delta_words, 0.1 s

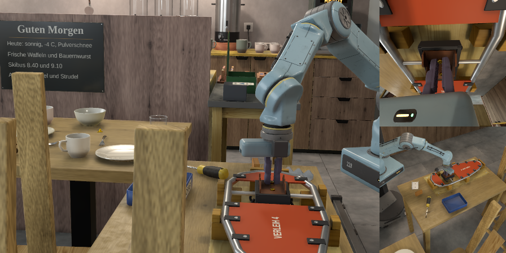R 194 370 1176, -1 100 0, 100 1 9, 9. Base. Camera 445, 0 21 98, 100 -2 0

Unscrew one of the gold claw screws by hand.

R left 1 down 1 away 2 ccw 26 close 9 B500500500
